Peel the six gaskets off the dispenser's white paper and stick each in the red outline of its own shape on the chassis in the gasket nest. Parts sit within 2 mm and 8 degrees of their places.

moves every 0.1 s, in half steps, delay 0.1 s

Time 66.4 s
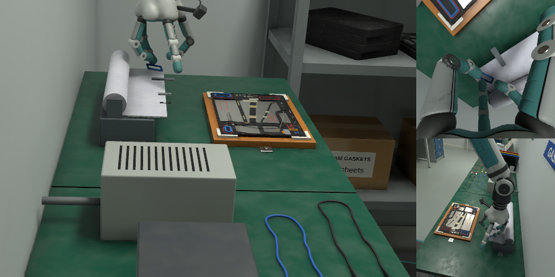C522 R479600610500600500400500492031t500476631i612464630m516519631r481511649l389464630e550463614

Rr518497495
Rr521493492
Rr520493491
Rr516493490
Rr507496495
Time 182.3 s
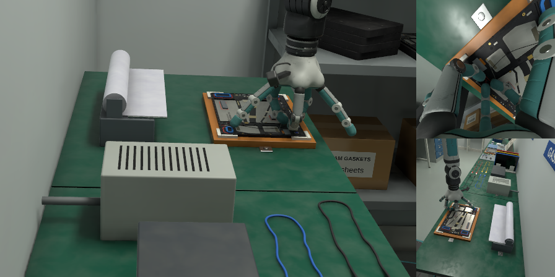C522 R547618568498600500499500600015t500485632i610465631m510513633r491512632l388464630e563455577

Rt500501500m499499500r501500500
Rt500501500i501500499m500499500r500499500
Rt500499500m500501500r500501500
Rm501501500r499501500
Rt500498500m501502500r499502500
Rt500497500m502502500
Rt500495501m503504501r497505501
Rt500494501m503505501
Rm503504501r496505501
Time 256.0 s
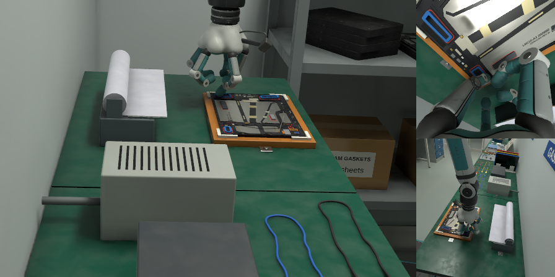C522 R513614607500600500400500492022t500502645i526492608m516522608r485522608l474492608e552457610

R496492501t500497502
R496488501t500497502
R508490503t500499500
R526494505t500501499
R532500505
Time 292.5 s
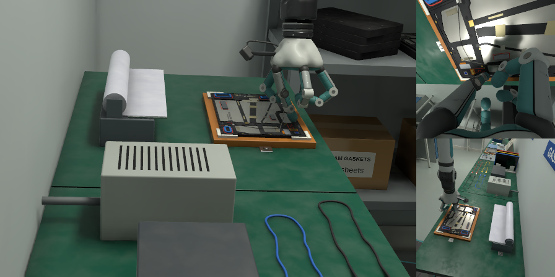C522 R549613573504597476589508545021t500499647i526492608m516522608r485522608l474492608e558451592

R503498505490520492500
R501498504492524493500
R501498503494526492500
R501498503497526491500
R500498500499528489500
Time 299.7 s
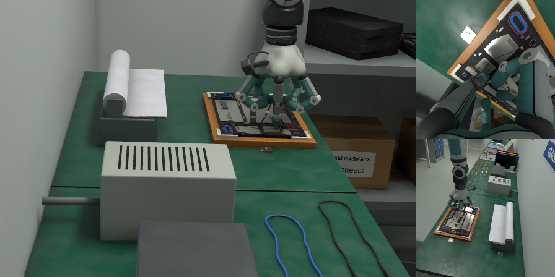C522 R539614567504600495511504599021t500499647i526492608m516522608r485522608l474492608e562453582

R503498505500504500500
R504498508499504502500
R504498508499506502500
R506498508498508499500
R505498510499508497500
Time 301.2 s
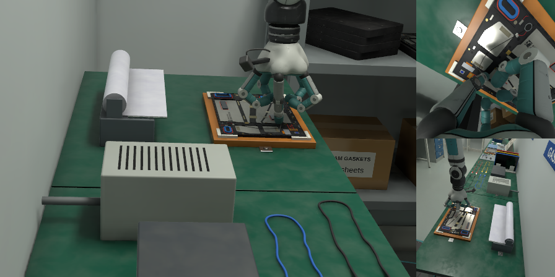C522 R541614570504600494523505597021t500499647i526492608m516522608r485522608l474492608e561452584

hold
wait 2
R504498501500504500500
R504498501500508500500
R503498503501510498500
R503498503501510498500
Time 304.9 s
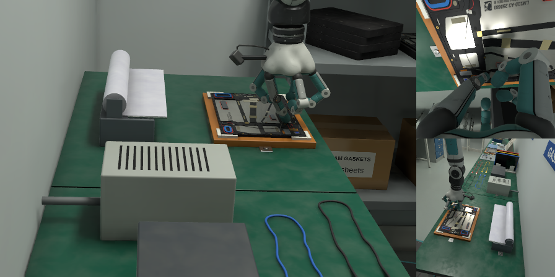C522 R545614571508600497583495556020t500500647i526492608m516522608r485522608l474492608e561452584

R501498503500502500500
R501498503500504500500
R504498501500504500500
R504500501499504502500
R504500501499504502500
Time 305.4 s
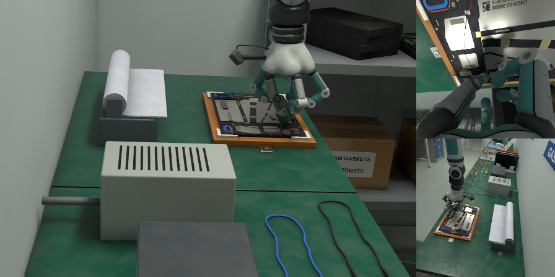C522 R545614571508600497584495554020t500500647i526492608m516522608r485522608l474492608e561452584

R503500503500504500500
hold
R501498503500502500500
R502498501500502500500
hold
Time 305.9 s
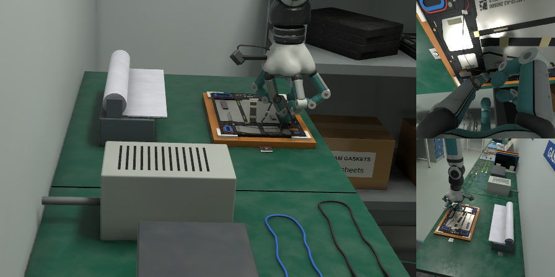C522 R545614571507600497585495552020t500500647i526492608m516522608r485522608l474492608e561452584

hold
hold
hold
hold
hold
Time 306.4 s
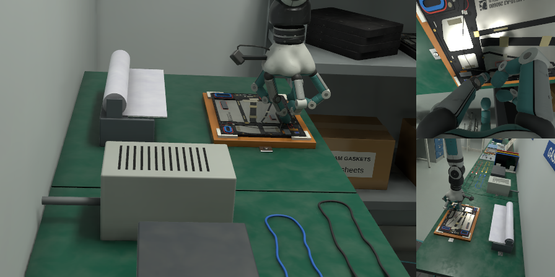C522 R545614571507600497586495551020t500500647i526492608m516522608r485522608l474492608e561452584

hold
hold
R501498503500504500500
R503498503501508503500
R503498503501512504500
R504498501501514504500
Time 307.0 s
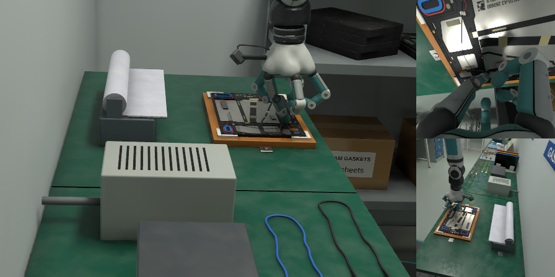C522 R545614571507600497587495549020t500500647i526492608m516522608r485522608l474492608e562452583

R504498501501514503500
R504498501501514503500
R504498501499514504500
R504498501499516504500
R503498503501516504500
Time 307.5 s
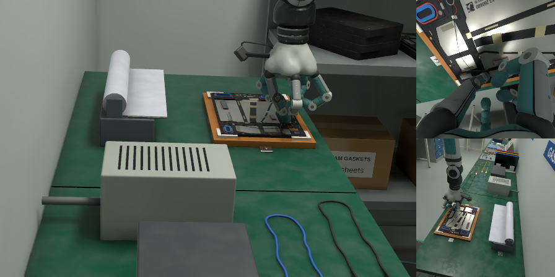C522 R545614571503600497593498537020t500500647i526492608m516522608r485522608l474492608e562451583

R506498502501516504500
R504498501499516504500
R503498503499514504500
R503498503499514504500
R506498502499512502500
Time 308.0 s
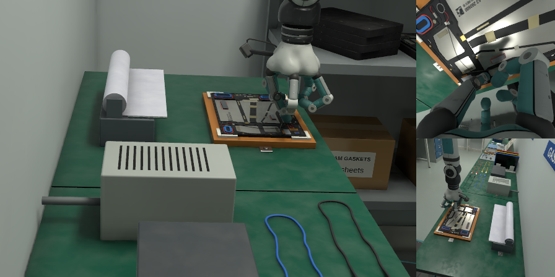C522 R545614572499600497597501523020t500500647i526492608m516522608r485522608l474492608e563451582

R506500502499512502500
R503500503501510503500
R503498503499506502500
hold
hold
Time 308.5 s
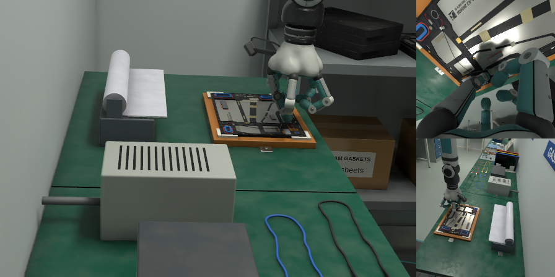C522 R546614572497600497599503513020t500500647i526492608m516522608r485522608l474492608e563451582

hold
hold
hold
hold
hold
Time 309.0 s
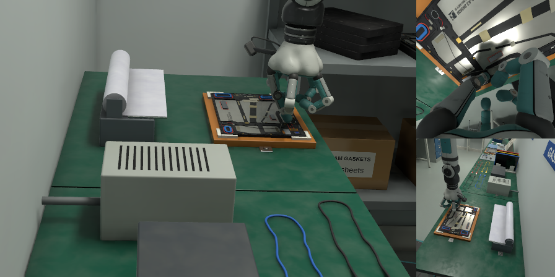C522 R546614572497600497599503513020t500500647i526492608m516522608r485522608l474492608e563451582

hold
hold
hold
hold
hold
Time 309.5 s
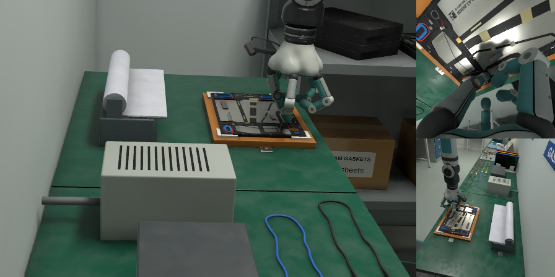C522 R546614572497600497599503513020t500500647i526492608m516522608r485522608l474492608e563451582

hold
hold
hold
hold
hold
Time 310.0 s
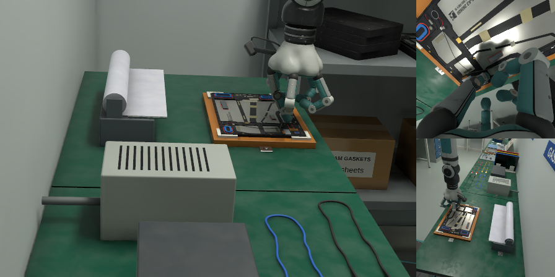C522 R546614572497600497599503513020t500500647i526492608m516522608r485522608l474492608e563451582

hold
R502500501
hold
hold
R503500503
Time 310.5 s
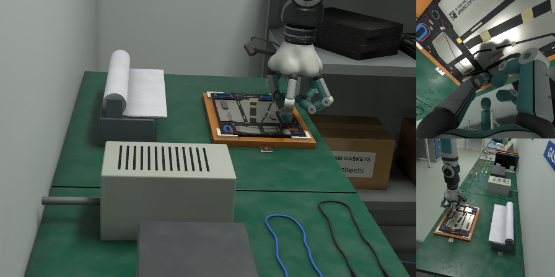C522 R546614571497600497599503513020t500500647i526492608m516522608r485522608l474492608e563451582

hold
hold
hold
R504500501
hold
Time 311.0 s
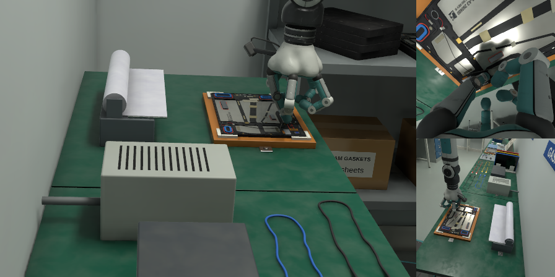C522 R546614571497600497599503513020t500500647i526492608m516522608r485522608l474492608e563451582

hold
hold
hold
hold
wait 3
Rt500499500
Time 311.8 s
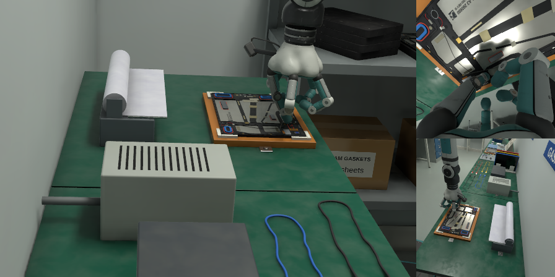C522 R546614571497600497599503513020t500500647i526492608m516522608r485522608l474492608e563451582

hold
hold
hold
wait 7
Rt500500501
hold
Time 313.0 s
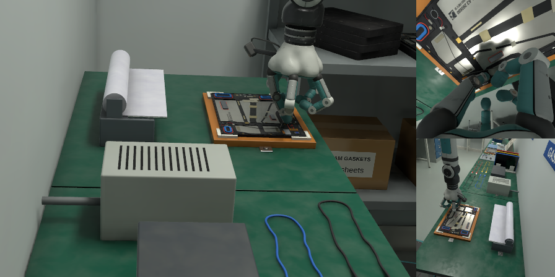C522 R546614571497600497599503513020t500500646i526492608m516522608r485522608l474492608e563451582

hold
hold
Rt500499501
Rt500500499
Rt500501499
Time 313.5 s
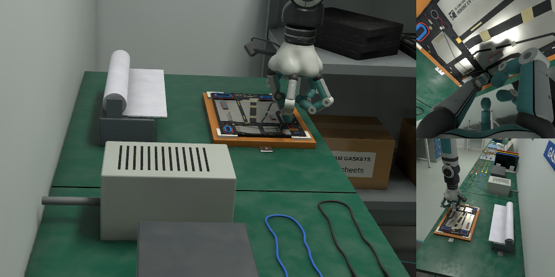C522 R546614571497600497599503513021t500501647i526492608m516522608r485522608l474492608e563451582

Rt500502498
Rt500498501
Rt500498501
hold
hold
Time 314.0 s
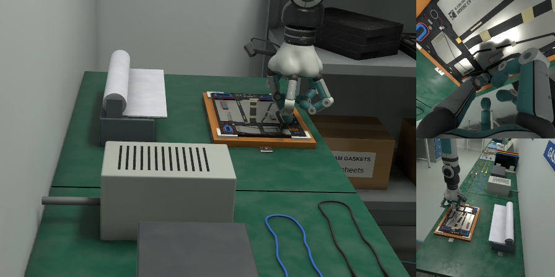C522 R546614571497600497599503513021t500501646i526492608m516522608r485522608l474492608e563451582

hold
hold
hold
Rt500499500
hold
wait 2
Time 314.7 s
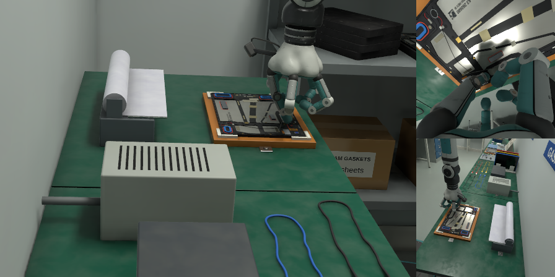C522 R546614571497600497599503513020t500500646i526492608m516522608r485522608l474492608e563451582

hold
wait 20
R501498503
hold
hold
R503498503
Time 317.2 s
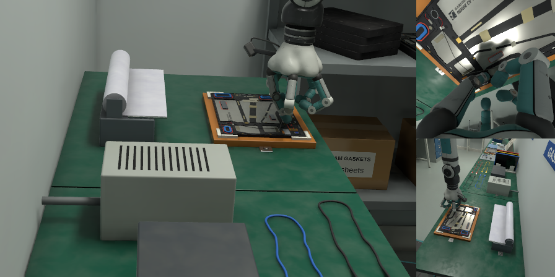C522 R546614571497600497599503513020t500500646i526492608m516522608r485522608l474492608e563451582

hold
R501498503
R501498503
hold
hold
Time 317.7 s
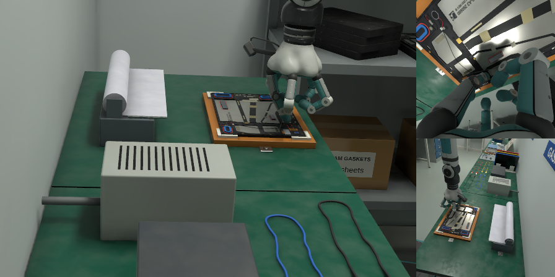C522 R545614571497600497599503513020t500500646i526492608m516522608r485522608l474492608e563451582

hold
hold
hold
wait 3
R503500503
hold
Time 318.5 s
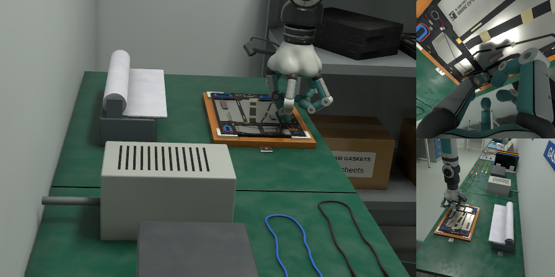C522 R545614572497600497599503513020t500500646i526492608m516522608r485522608l474492608e563451582

hold
R502500501
R502502501
hold
R503502503t500500501
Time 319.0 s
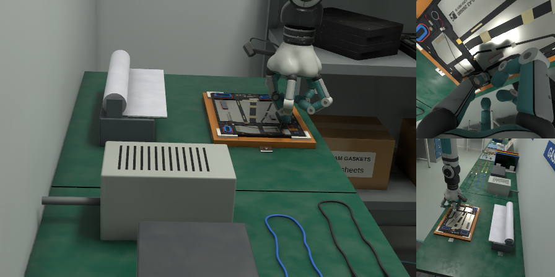C522 R545614571497600497599503513020t500500646i526492608m516522608r485522608l474492608e563451582

hold
R503502503t500499501
Rt500498501
hold
Rt500497501
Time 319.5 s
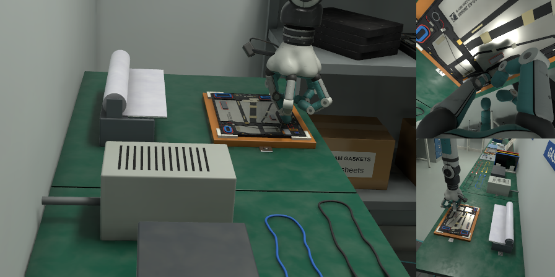C522 R545614571497600497599503514021t500502646i526492608m516522608r485522608l474492608e563451582

Rt500497502
Rt500496502
hold
hold
Rt500496502
hold
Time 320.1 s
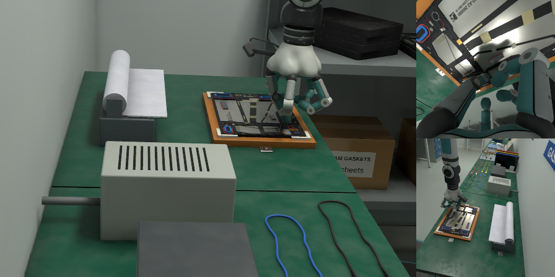C522 R545614571497600497599503514021t500501646i526492608m516522608r485522608l474492608e563451582

Rt500495502
R505500504
R506500502501500503500t500495503
R504498501t500497502
hold
R501500503499500502500
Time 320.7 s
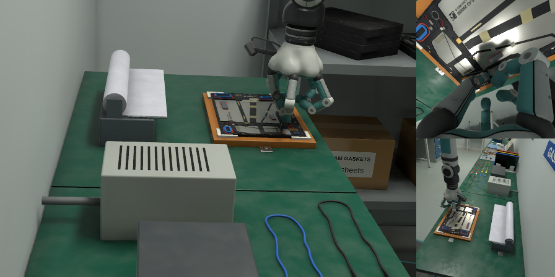C522 R546614572496600497599504514021t500499647i526492608m516522608r485522608l474492608e563451581

R503498503501500504500
R504498501502500507500
R504498499501500509500t500499501
R506498500501500511500t500501500
R506498502502500511500t500502499
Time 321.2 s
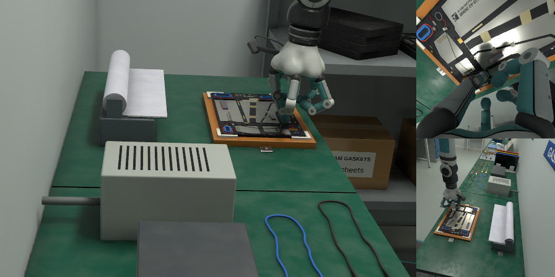C522 R546614571491600498599509514022t500497648i526492608m516522608r485522608l474492608e564451580

R504498501502500513500
R506498502502500513500
R508500501504500514500
R508500501506502515500
R508500501508502515500
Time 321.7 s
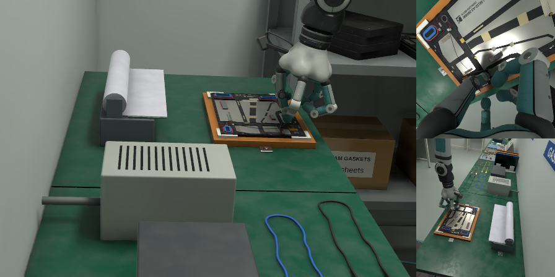C522 R546614571479598501597521514021t500500647i526492608m516522608r485522608l474492608e566451576

R506500500508500515500
R504500499510500514500
R504498499511502512500
R504498499511502510500
R504500499509502510500
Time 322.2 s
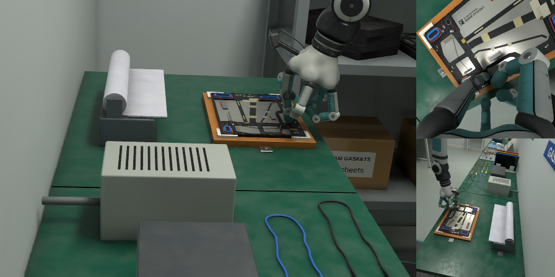C522 R547614571467594510594531515021t500500647i526492608m516522608r485522608l474492608e570453568

R504500499509502510500
R504498499509502510500
R504498499510500508500
R502500501510500508500
R502500501509502505500
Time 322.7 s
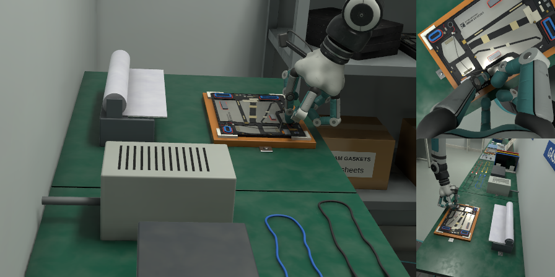C522 R547614571460590519591537517021t500500647i526492608m516522608r485522608l474492608e574456562

R504498501505502504500
R504498501
hold
hold
hold
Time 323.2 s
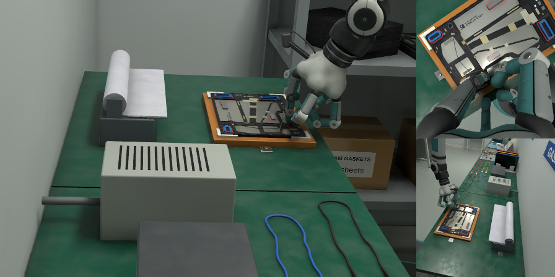C522 R547614571458588522591539518021t500500647i526492608m516522608r485522608l474492608e576457559

hold
hold
hold
R500498500500502500500
R500498500497504501500
R502498501497506501500
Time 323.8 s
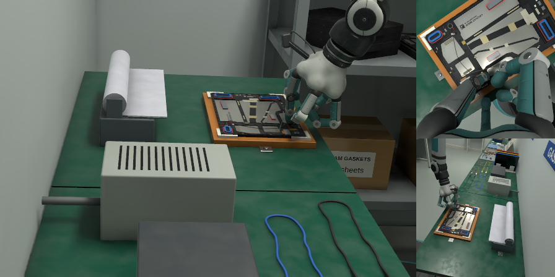C522 R547614571458588522591539517021t500500647i526492608m516522608r485522608l474492608e576457559

R502498501497504501500
R502498501497504501500
hold
hold
hold
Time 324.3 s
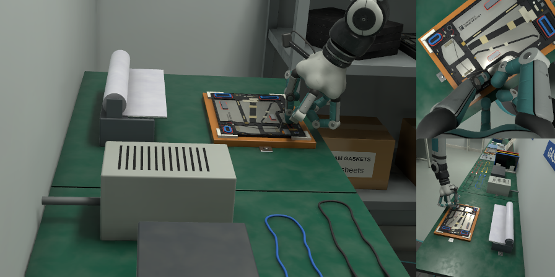C522 R547614570458588522591540513021t500500647i526492608m516522608r485522608l474492608e576457559

hold
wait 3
R502500501
hold
R501500503
R501500503
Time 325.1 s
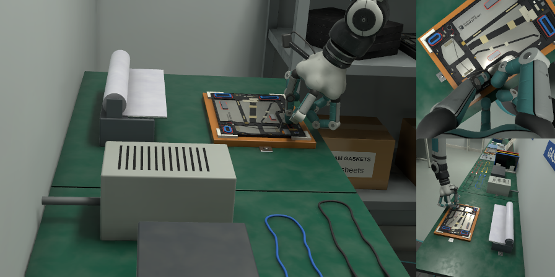C522 R547614570458588522591540513021t500500647i526492608m516522608r485522608l474492608e576457559

hold
R501500503499502502500
hold
hold
R502500501
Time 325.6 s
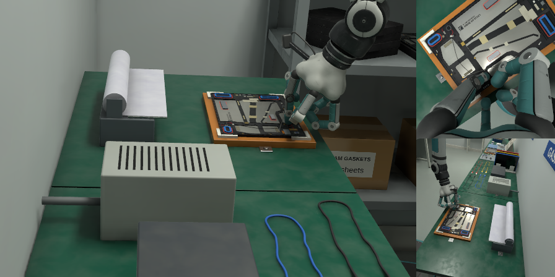C522 R547615570458588522591540512021t500500647i526492608m516522608r485522608l474492608e576458559

Rt500501500
hold
R501502503
hold
R501502503498502499500t500499500
hold
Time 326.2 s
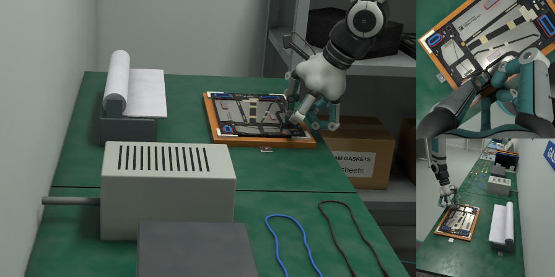C522 R547615570458588522591541512020t500500647i526492608m516522608r485522608l474492608e576458559

hold
hold
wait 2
R503502503500498500500
R503500503t500500499
R501500503503496499500
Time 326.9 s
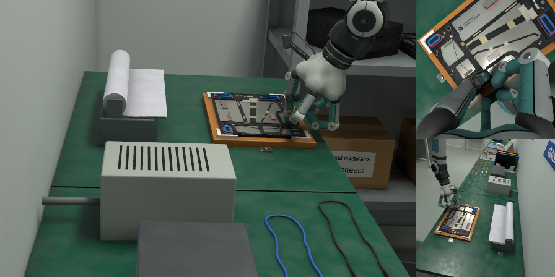C522 R547615570458588522591541511021t500499647i526492608m516522608r485522608l474492608e576458559

R501500503t500501499
R503500503503496499500t500502499
R503498503503496499500
R503500503503494499500t500502500
R501500503501494498500t500502500
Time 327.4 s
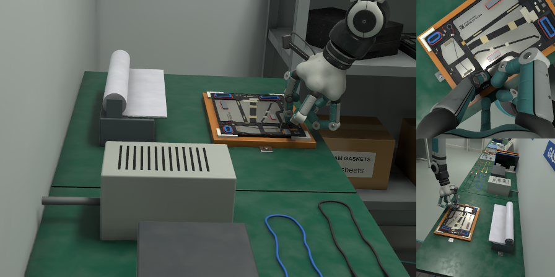C522 R547615570458588522591539515020t500500646i526492608m516522608r485522608l474492608e576458559

Rt500501500
R501500503t500499500
hold
hold
Rt500499501
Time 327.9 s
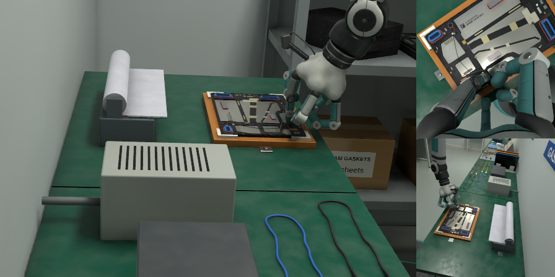C522 R547615570458588522591539518021t500501646i526492608m516522608r485522608l474492608e576458559

hold
hold
hold
R501500503501500503500
R502498501501500504500
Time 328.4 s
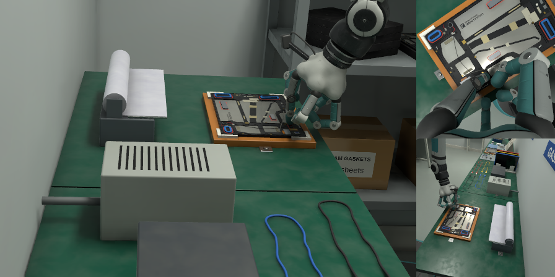C522 R547615571458588522590539518021t500500646i526492608m516522608r485522608l474492608e576457559

R502498501
R502498501499498504500
R501498503500498506500
R503498503500500506500
R502498501500500506500
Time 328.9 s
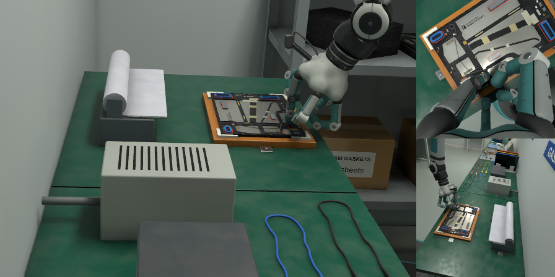C522 R547615571454586522589542519020t500500647i526492608m516522608r485522608l474492608e577458558

R502498501500498506500
R501498503498500506500
R503498503499500504500
hold
hold
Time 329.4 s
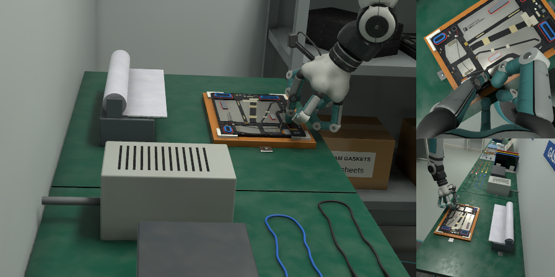C522 R547614570450584521587546519020t500500647i526492608m516522608r485522608l474492608e578460557

hold
hold
hold
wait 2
R501500503
hold
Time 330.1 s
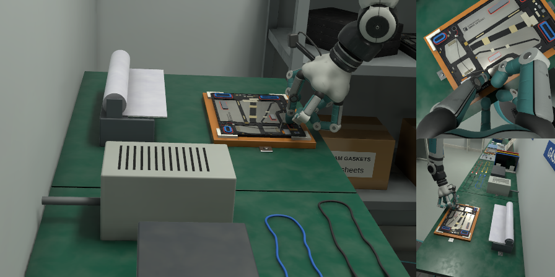C522 R547614570450584521587546519020t500500647i526492608m516522608r485522608l474492608e578460557

hold
R504500501
hold
hold
R501500503
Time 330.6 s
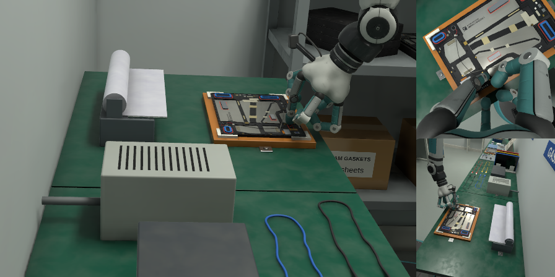C522 R548615571450584521587546519021t500499647i526492608m516522608r485522608l474492608e578460556

Rt500501499
hold
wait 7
R503502503t500502499
hold
R503504503
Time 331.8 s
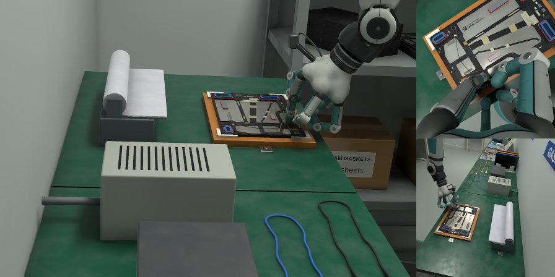C522 R548615571450584521586547519021t500499647i526492608m516522608r485522608l474492608e578460556

hold
hold
R501506503t500503499
hold
hold
Rt500503498
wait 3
